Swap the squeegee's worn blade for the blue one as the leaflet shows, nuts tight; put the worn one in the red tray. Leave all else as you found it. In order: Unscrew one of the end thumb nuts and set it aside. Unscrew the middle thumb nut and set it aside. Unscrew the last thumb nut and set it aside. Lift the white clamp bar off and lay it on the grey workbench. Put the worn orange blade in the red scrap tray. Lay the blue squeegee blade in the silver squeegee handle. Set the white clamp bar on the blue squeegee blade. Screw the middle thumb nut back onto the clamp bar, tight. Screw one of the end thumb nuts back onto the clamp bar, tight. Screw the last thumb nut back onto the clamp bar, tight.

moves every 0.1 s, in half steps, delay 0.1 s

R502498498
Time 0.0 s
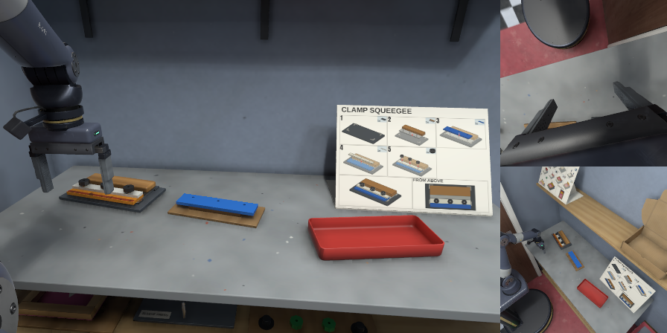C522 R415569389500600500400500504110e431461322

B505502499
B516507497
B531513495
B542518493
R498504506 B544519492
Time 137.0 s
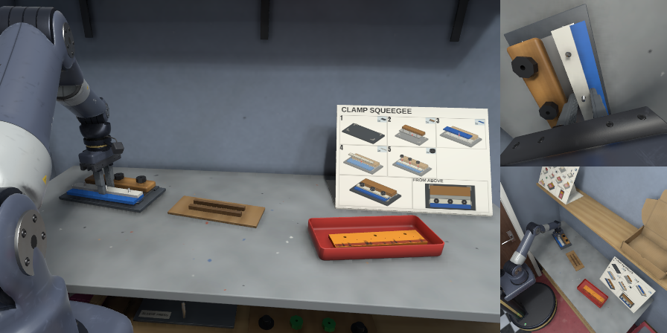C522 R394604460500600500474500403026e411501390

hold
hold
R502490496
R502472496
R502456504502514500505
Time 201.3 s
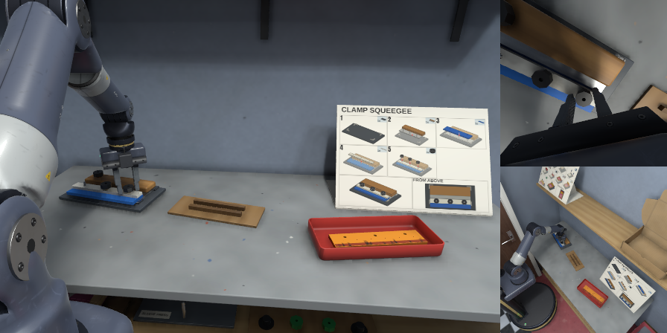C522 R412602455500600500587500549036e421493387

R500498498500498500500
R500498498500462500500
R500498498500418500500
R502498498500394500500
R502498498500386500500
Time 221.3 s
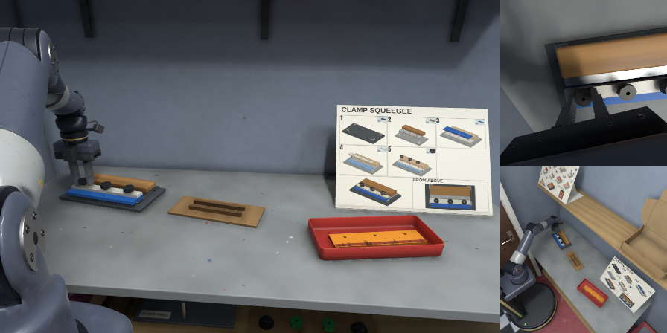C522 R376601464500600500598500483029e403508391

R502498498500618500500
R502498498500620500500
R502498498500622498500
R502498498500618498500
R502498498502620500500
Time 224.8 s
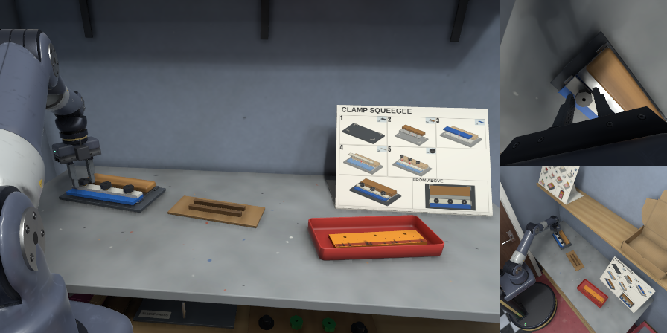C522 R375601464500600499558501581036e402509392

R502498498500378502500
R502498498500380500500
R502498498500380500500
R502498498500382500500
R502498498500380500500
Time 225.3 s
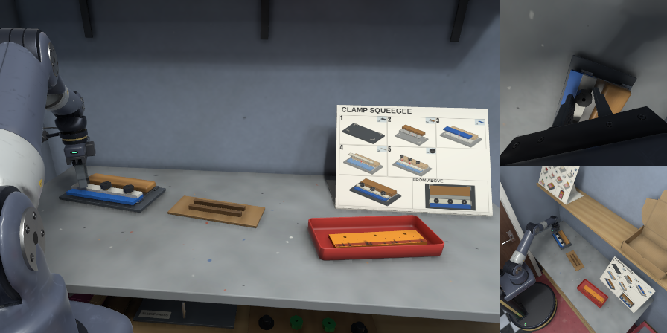C522 R375601464500600500454501589036e402508391

R500498498500382500500
R502498498500380500500
R502496498500382500500
R502496500498382500500
R502498500498380500500
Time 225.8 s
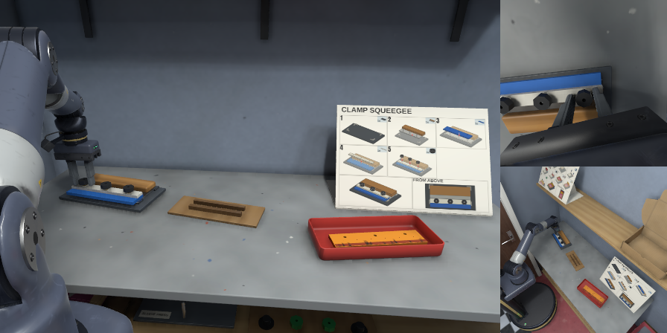C522 R376601464500600500400501497036e402508391

R502500498500382500500
R502498496500380500500
R500496498500382500500
R500498498500382500500
R502498498500380500500
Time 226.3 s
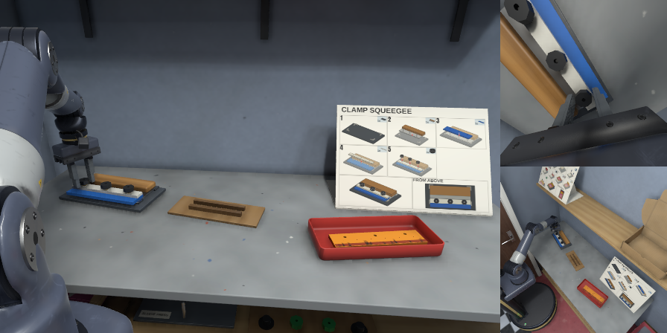C522 R376601464500600500459500409036e402508391

R502498498500380500500
R502498498500382500500
R500498498500380500500
R502498498498378500500
R502498498498378500500
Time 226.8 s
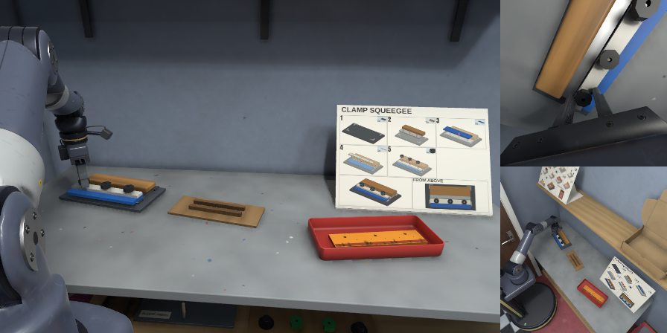C522 R376601464500600501563500422036e402508391

R502498498500394502500
R500498498500426502500
R502498498500458500489
hold
hold
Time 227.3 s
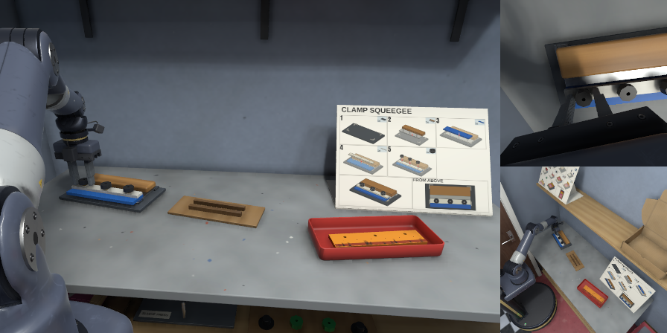C522 R376601464500600500600500493036e403508392

R502496498500500500500
R502496498500518500500
R502496498502564500495
R502498498502604500500
R502498498502618500500
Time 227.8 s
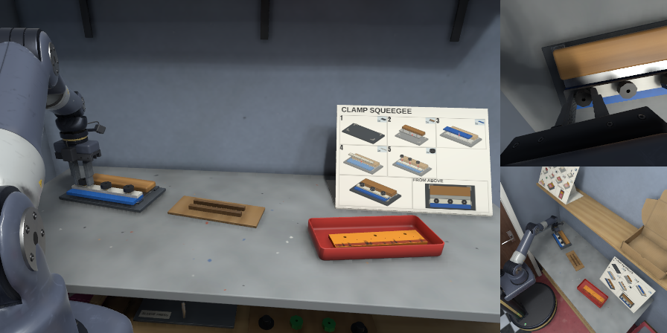C522 R376602464500600500597500475029e403508391

R502496498500618500500
R502496498500620500500
R502498498502620500500
R502498498502620500500
R502498498500620500500
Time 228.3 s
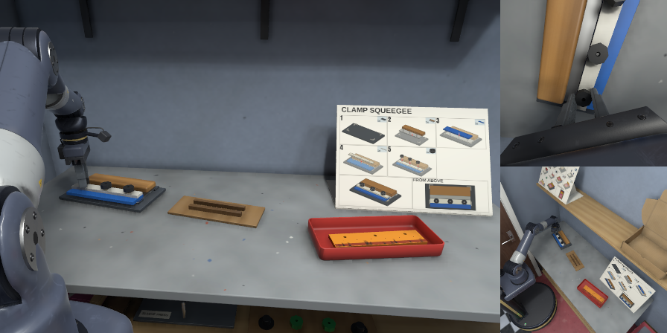C522 R376602464500600500520500402029e402508391

R502498498500618500500
R502498498502618500500
R502498498502622500500
R502496498500622500500
R502496498500620500500
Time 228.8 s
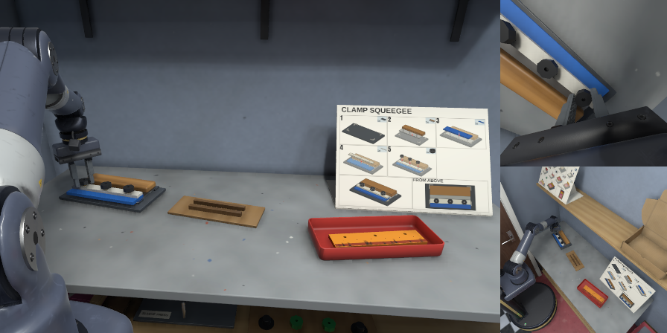C522 R376602464500600500421500439029e402508391

R502498498500620500500
R502498498500622498500
R502498498500622498500
R502498498500618500500
R502498498502622500500
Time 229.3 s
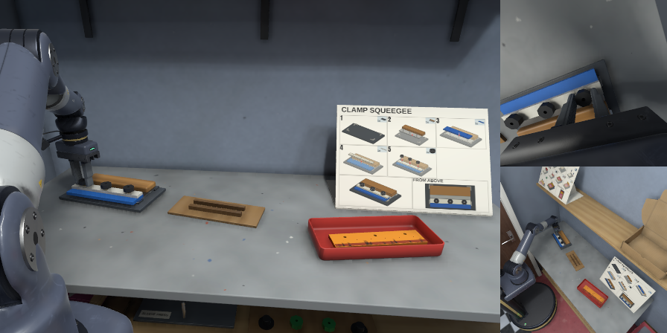C522 R376602464500600500410500544029e402509392

R502498498500618498500
R500498498500618500500
R500498498502620500500
R500498498502620500500
R500498498500618500500
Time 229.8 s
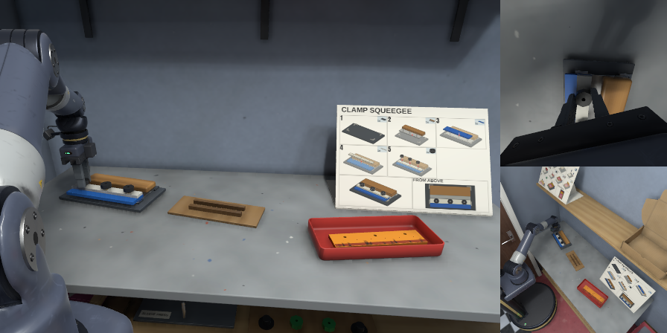C522 R376602464500600499502501600029e402509392

R500498498500606500500
R502498498502576500500
R502498498502544500500
R502498498500518500500
hold
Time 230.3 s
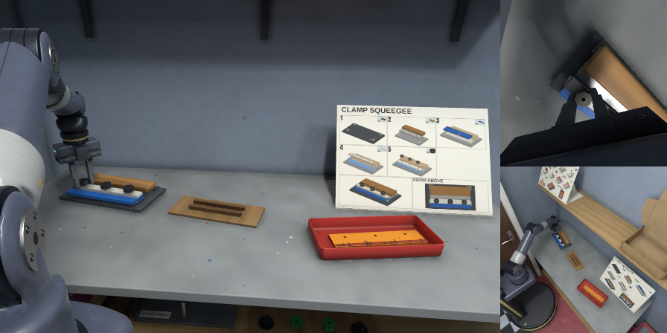C522 R376602464499600500573501568029e403508392

hold
R500496498500500500510
R500496498500500500507
hold
R502498498
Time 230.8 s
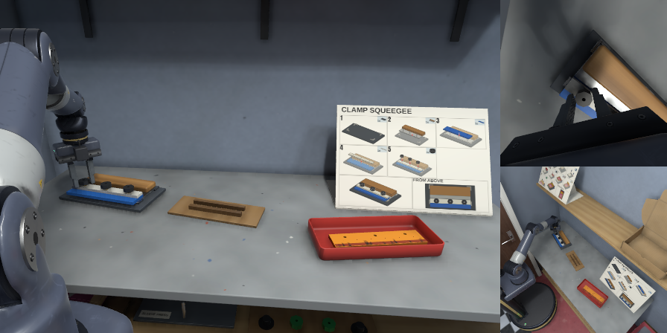C522 R375602464499600500575501567036e403508392

R502500498500480500500
R502498498500436500500
R502498498500398500500
R502498498500382500500
R502498496500380500500
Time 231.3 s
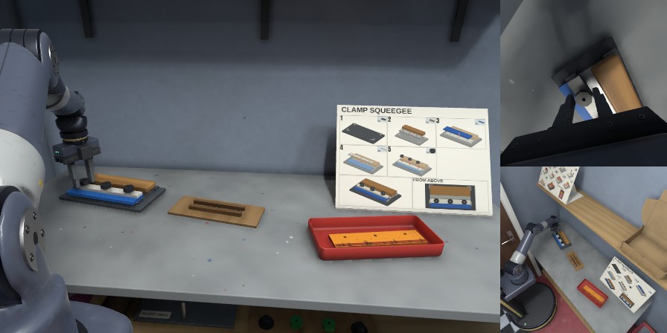C522 R375602464500600499541501591036e402509392

R502498498500382500500
R502498498500378500500
R502498498500380500500
R502498498500378500500
R502498498498382500500
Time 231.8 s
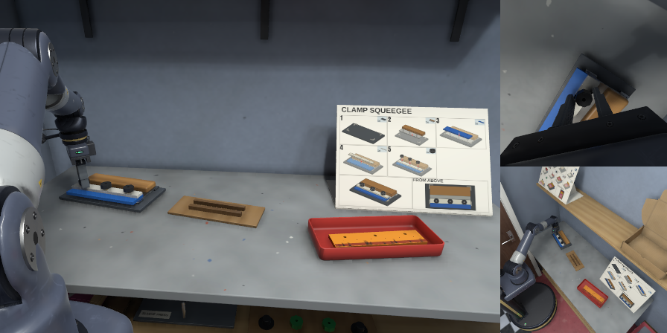C522 R376602464501600500435500576036e402508391

R502498498498380500500
R502498498500382500500
R502498498500382500500
R500496498500378500500
R500498500500380500500
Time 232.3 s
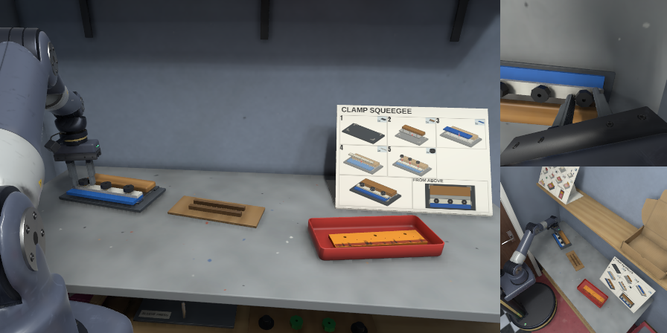C522 R376602464501600500403501476036e402508391

R502498498500382500500
R502498498498382500500
R502496498498378500500
R502498498500378500500
R502498498500382502500
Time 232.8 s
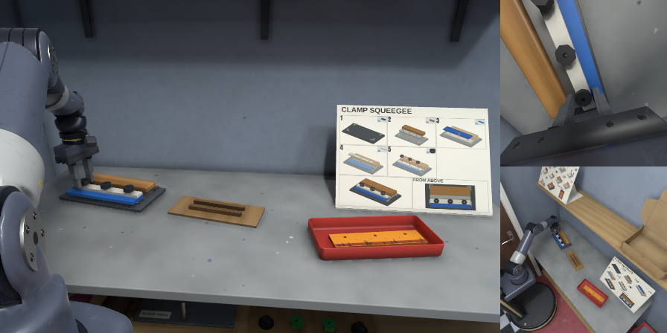C522 R376602464500600500480500402036e402508391

R502498498500382502500
R502498498500382500500
R500498498500380500500
R500498498500380500500
R502498498500394500500
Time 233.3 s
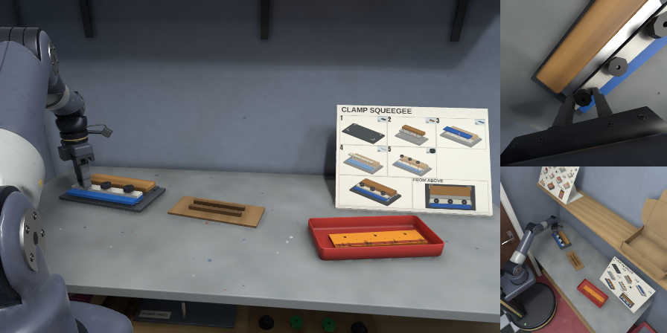C522 R376602464500600500579500439036e403508391

R502498498500426500500
R500498498500456500489
R500498498500482500500
hold
hold
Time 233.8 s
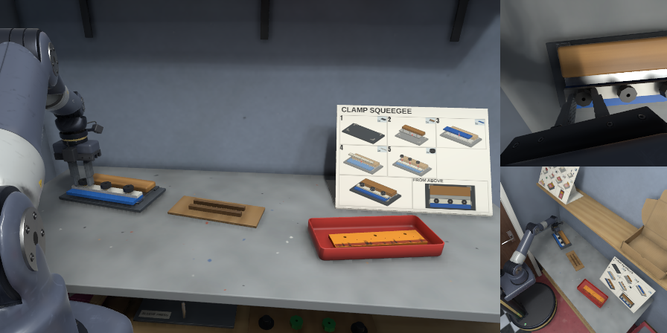C522 R375602464500600500600500494029e402508391

R502498498500518502500
R502498498500564502495
R502498498502604500500
R502498498502618500500
R502498498500620500500
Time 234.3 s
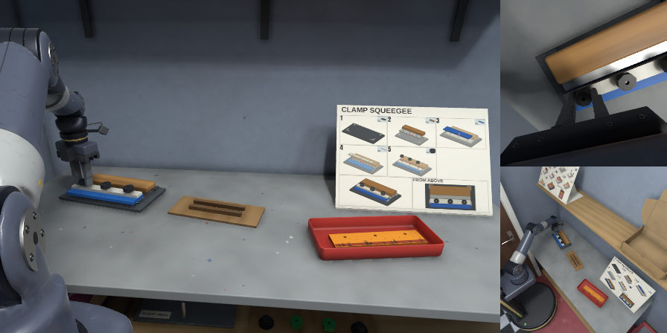C522 R375602464500600500589500454029e402508391

R502498498500622500500
R502498498500622500500
R502498498500620500500
R504498498500620500500
R504498498502618500500
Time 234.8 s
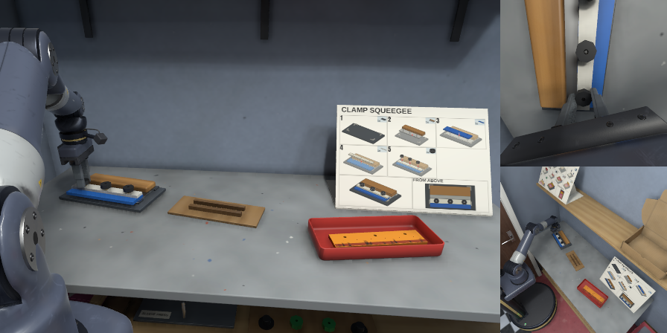C522 R375602464500600500497500400029e402508391

R504498498502620500500
R502498498500620500500
R502498498500618500500
R502498498500620500500
R502498496500620500500
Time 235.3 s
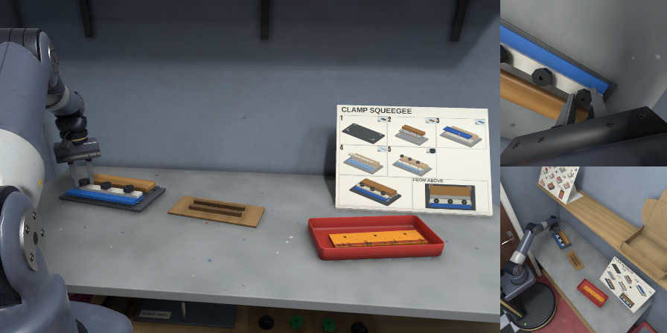C522 R376602464500600500409500458029e402508392

R502498496500620498500
R502498496500620498500
R502498496500622500500
R502498498500620500500
R500498498500620500500
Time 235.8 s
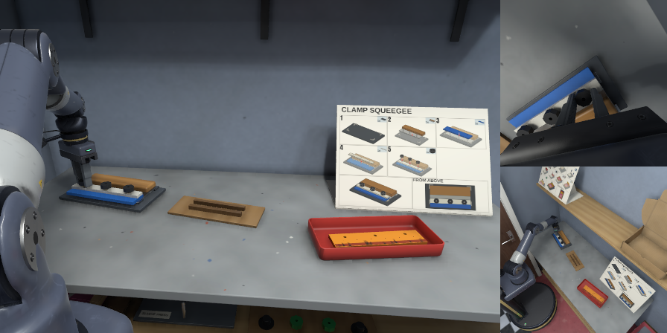C522 R376602464500600499423500563029e402509392

R500498498502620498500
R500498498500620498500
R500498498500620500500
R500498498502622500500
R500498498502606500500
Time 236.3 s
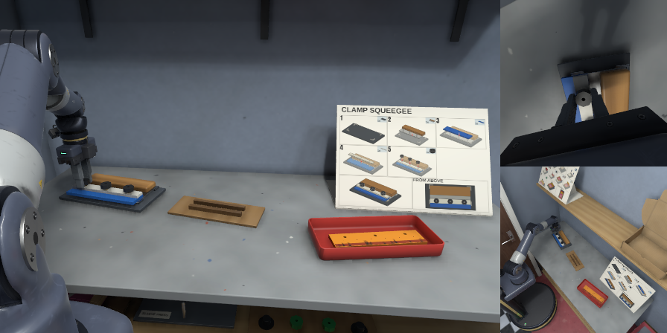C522 R376602464500600499524501597029e402509392

R500498498502574500500
R502498498500542500500
R502498498500516500500
hold
hold
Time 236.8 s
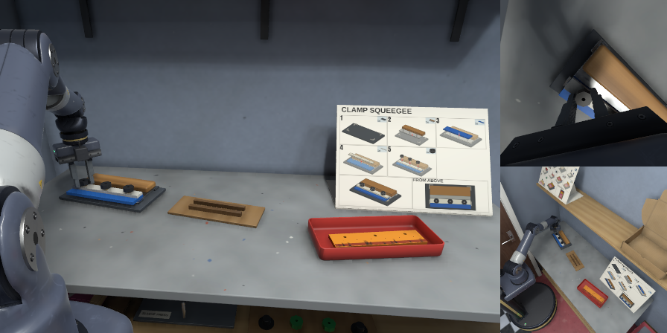C522 R376602464500600499574500567029e402509392

R500498498500500500510
R500498498500500500507
hold
hold
R502498498500484502500
